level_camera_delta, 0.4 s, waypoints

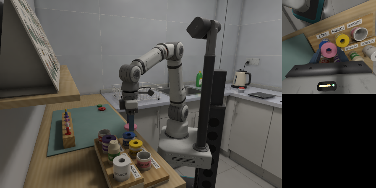R -45 303 655, 0 100 0, 19 0 -98, 53. Base. Camera 435, 0 24 97, 100 0 0

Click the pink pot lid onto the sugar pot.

R542500409499500500492 B500500500
